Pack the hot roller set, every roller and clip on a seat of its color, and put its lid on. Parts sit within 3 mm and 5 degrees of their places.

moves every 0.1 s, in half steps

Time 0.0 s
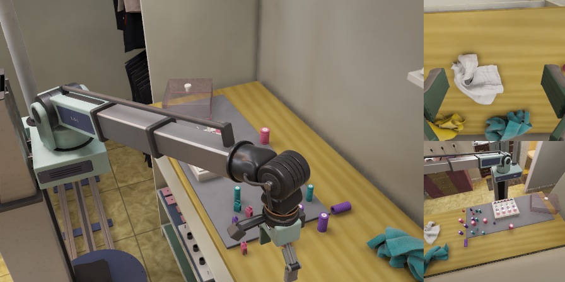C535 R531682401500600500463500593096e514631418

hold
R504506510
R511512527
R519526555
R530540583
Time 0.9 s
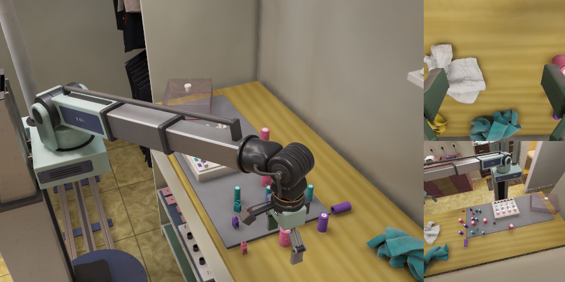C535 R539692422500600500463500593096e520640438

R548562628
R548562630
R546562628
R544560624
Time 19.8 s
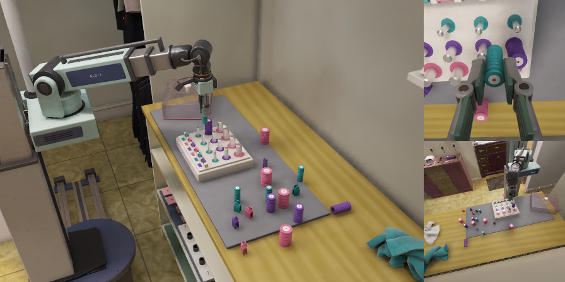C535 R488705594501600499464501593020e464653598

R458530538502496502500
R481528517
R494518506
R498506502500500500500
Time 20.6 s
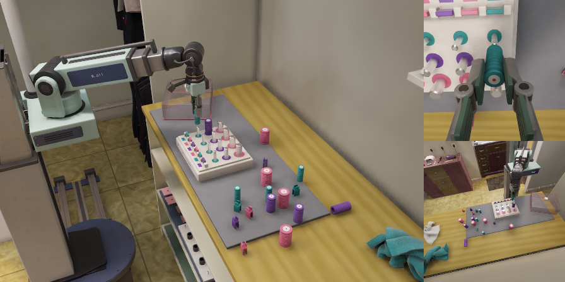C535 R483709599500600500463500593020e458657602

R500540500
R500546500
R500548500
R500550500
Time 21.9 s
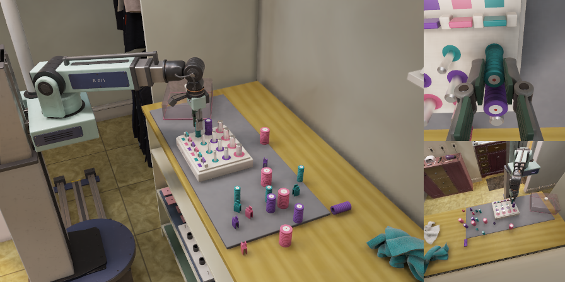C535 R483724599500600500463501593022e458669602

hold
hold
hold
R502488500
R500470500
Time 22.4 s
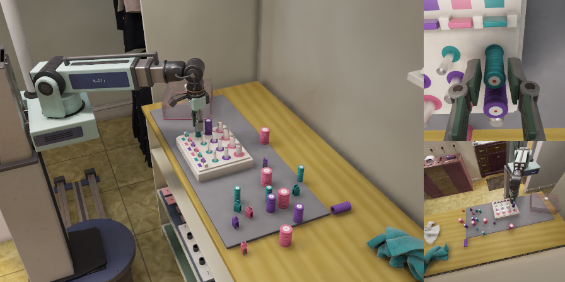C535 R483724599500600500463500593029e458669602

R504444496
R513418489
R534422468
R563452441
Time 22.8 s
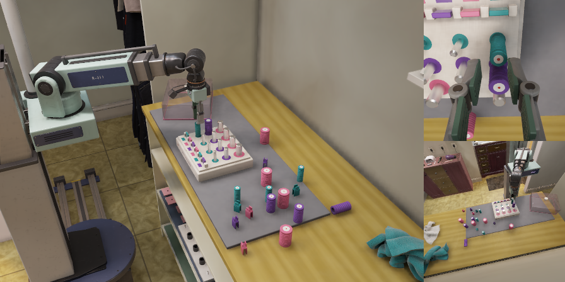C535 R485714598500600500463501593029e460660601

R588488416500502500500
R603510403
R609520397500502500500
R609522395
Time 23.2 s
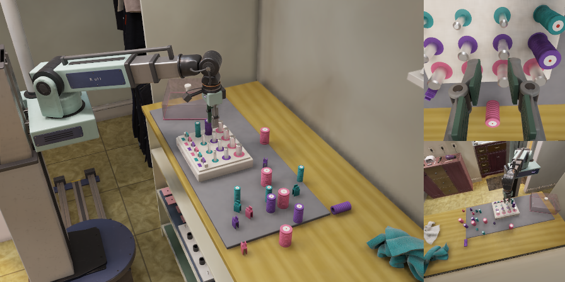C535 R500713584500600500463500593029e475659589

R609522395500502500500
R609522395
R607522397
R607522397
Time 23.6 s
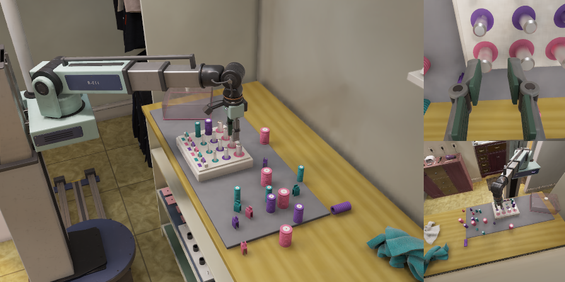C535 R517716568500600500464500593029e494662574

R607522397498502500500
R609524397
R609522397
R609522397500502498500
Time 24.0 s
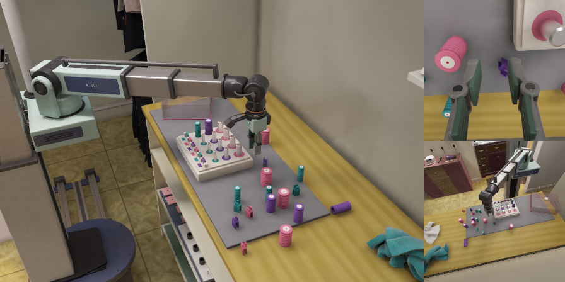C535 R535720552500600500465500594029e512665560

R609522397500502498500
R607522395
R607522399500502500500
R603522401
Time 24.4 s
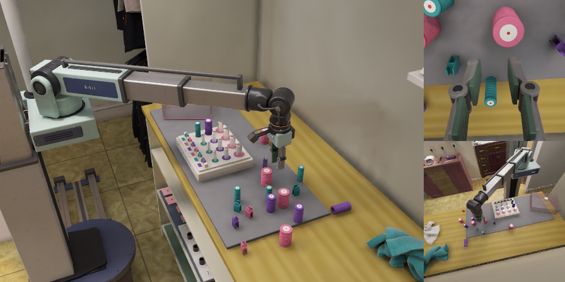C535 R553724535500600500466500594029e530668544

R588526416
R563536441
R536534466498502498500
R515524483
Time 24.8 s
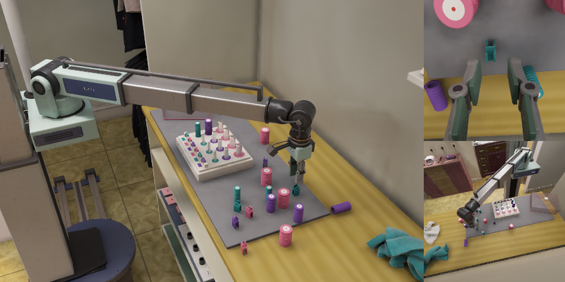C535 R565728525500600500466500594029e542672534

hold
R502504498500500500500
hold
hold
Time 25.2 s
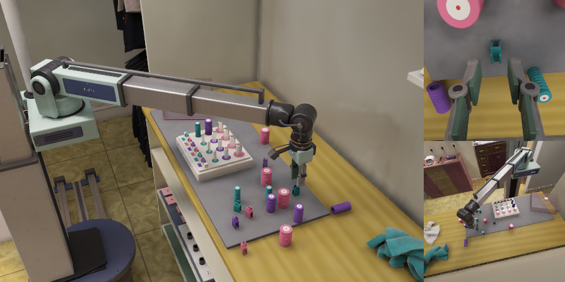C535 R566730524500600500467500594029e542673533

hold
hold
R500510502500496500500
R500524502500494500500
R500536502500492500500
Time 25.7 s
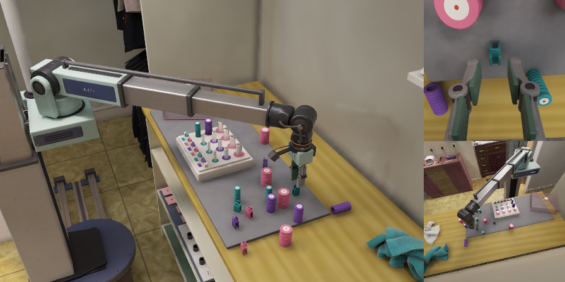C535 R566732524500600500465500594029e542675534

R500544502
R500544500500496500500
R498540500
R500526500
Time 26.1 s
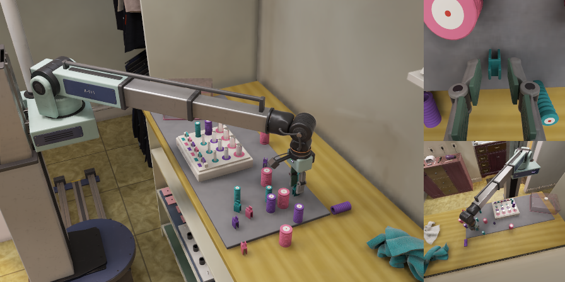C535 R566738524500600500463500593029e542681534

R500514500
hold
R500502500500500500479
hold
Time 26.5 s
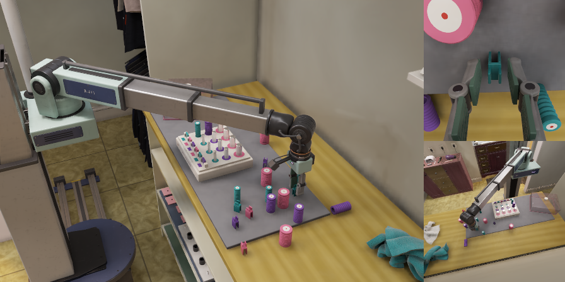C535 R566740524500600500463500593029e542682534

hold
hold
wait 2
R500498500500500500495
R500482500
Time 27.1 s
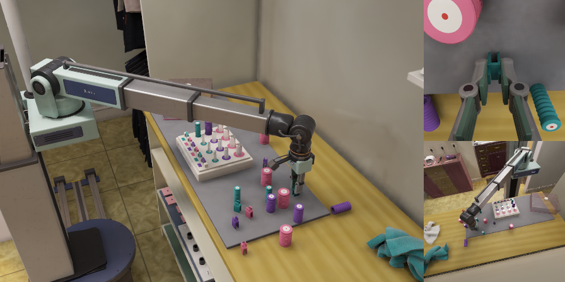C535 R565740524500600500463500593012e542682534

R500462500
R500428500
R496402504500502500500
R481390515500510500500
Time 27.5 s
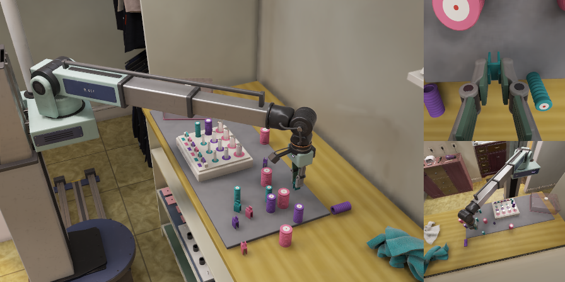C535 R565731524500600500463500593012e542674534

R460396532500520500500
R435424553500532500500
R417454566500540500500
R404480576500546500500
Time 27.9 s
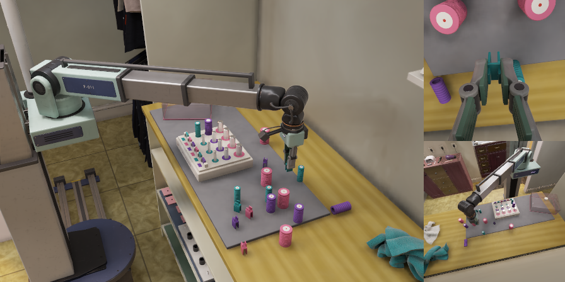C535 R557717531500600500477500597012e534662540

R400488579500548500500
R400492581500548500500
R400492581500548500500
R400492579502550502500
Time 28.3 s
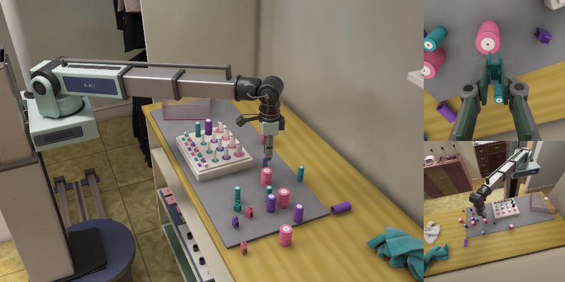C535 R541715543501600499503501600012e517661552

R400492579502550502500
R400492581502550500500
R400492581500550500500
R400492581500550500500
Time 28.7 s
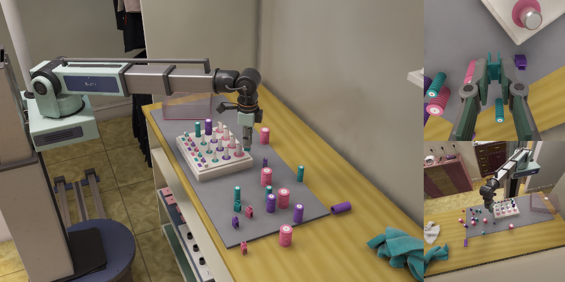C535 R525714556500600500530500595012e501660564

R400492579500548500500
R400492579500548500500
R398492579502548500500
R398492579502550500500
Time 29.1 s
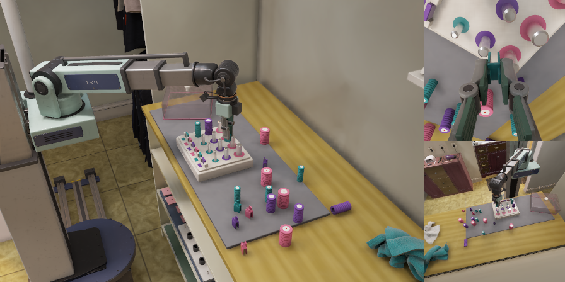C535 R508713568501600499555500584012e484659575

R400492581502550500500
R400492579500550502500
R400492581500550502500
R400492581500550502500
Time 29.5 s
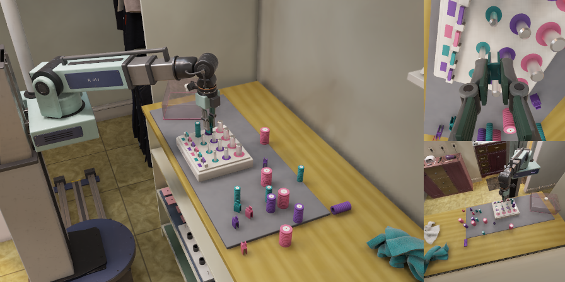C535 R492711581500600499576500565012e468658586

R400496579502548500500
R408510574502546500500
R419528564502540500500
R444544545500528500500
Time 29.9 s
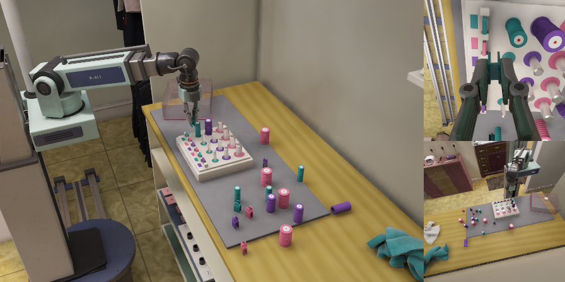C535 R477712592500600500590500544012e452659596

R467548526500516500500
R487538511
hold
R500508500
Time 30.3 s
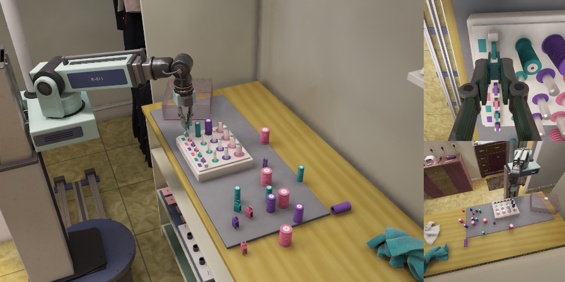C535 R473719596500600500593500537012e448665599

hold
hold
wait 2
R500512500
R500524500
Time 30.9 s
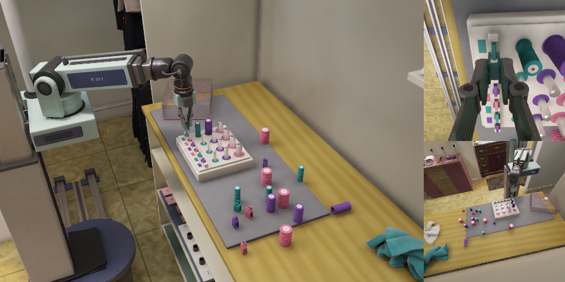C535 R473719596500600500593500537012e448665599

R500536500
R500542500
R500542500
R500538500
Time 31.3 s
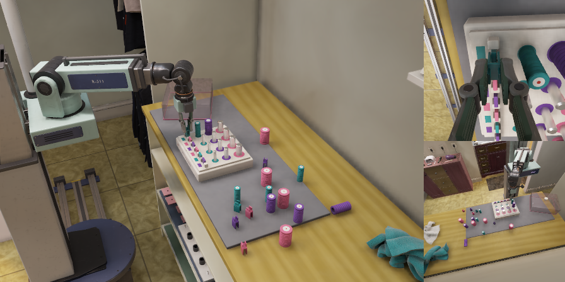C535 R472725596500600500593500537012e448670599

R500526500
hold
hold
hold
R500504500500500500510
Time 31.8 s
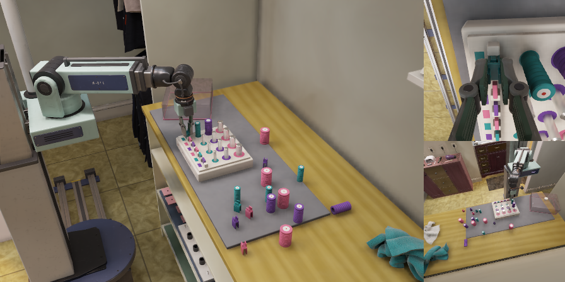C535 R472728596500600500593500537012e448672599

R500504500500500500508
hold
hold
R500496500
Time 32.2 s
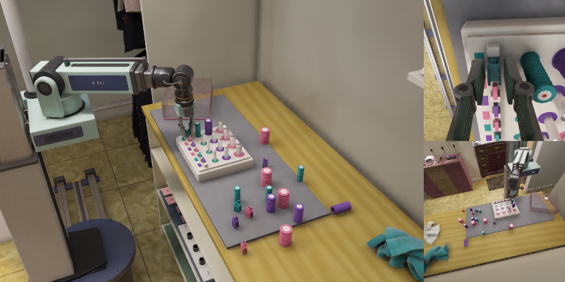C535 R472729596500600500593500537021e448673599

R500480500
R502460498
R511432488
R521414473500498500500
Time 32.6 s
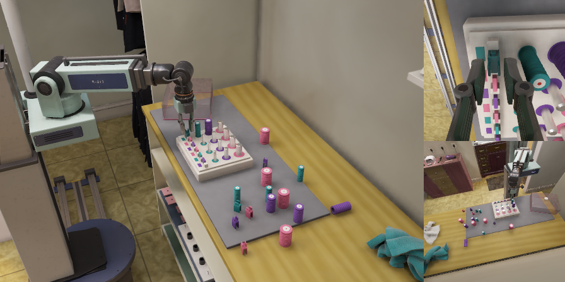C535 R473724595500600500593500537021e448669599

R547428444500496500500
R570458419500494500500
R587486398500492500500
R595502390500492500524
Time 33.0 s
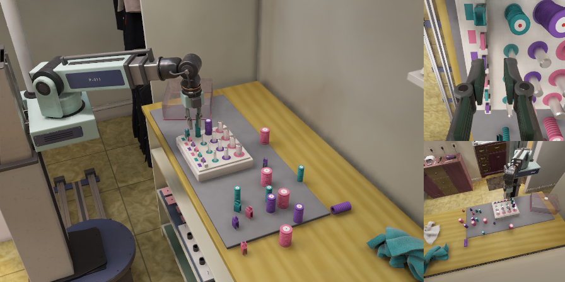C535 R482715585500600500592500540021e458661590

R595506386500492500500
R595508386498492500500
R597508386498492500500
R595510386498492500500
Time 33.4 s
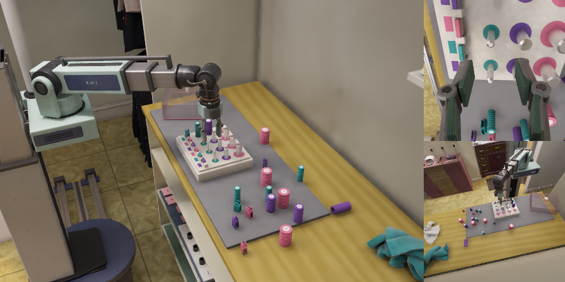C535 R498716567500600500590500544044e474662575

R595508386500492500500
R595508386500492500500
R597508386500492500500
R597510388498492500500
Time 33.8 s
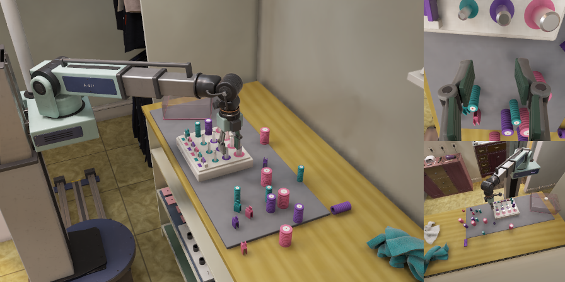C535 R514717549500600500588500548045e491663558

R597510388498492500500
R595508388498492500500
R595508386500492500500
R595508386500492498500
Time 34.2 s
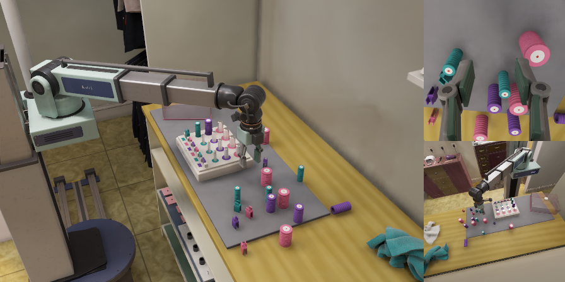C535 R530719532500600500585500552045e507664542

R595508386500492498500
R595508388500490498500
R595508388500492500500
R595510386498492500500
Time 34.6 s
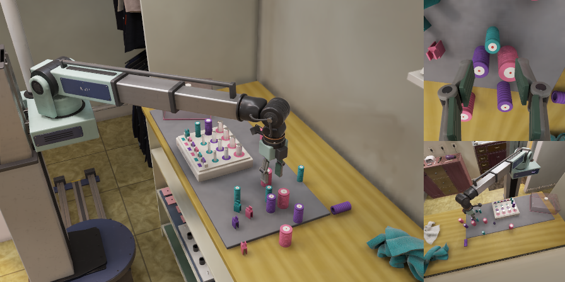C535 R545720514500600500583500556045e523665525

R595510390498492500500
R587512398498492500500
R566520421
R544528448500496500500
